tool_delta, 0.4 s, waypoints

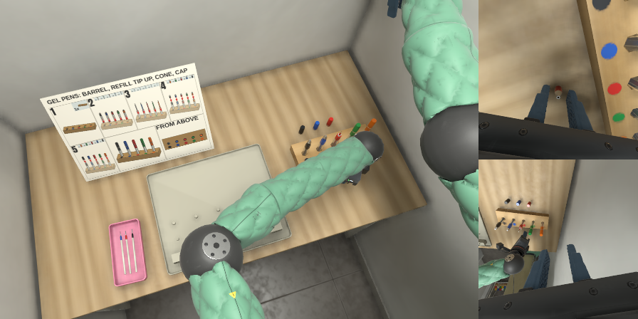R 384 655 656, 19 95 -24, 78 1 63, 30. L 324 1040 362, 0 100 0, 26 0 97, 28. Base. Camera 1068, 0 93 37, 100 0 0

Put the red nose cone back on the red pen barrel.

R500500500 L500500513500500500500 B500500500
